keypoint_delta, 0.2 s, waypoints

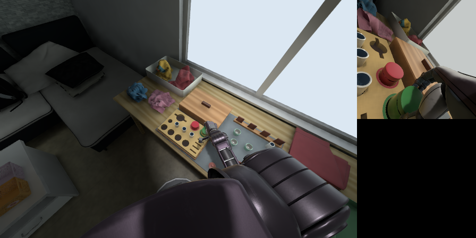R 174 670 348, 1 98 22, -1 -22 98, 45, tips 14 5 104, 20 63 105, 5 63 105, -8 35 47, -18 35 43. Base. Head -21 57. Camera 1510, 0 84 54, 100 0 0

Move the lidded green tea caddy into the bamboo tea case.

R499504500502497512502505483t501519498i499489498m500492498r500499501l500500500 E501500
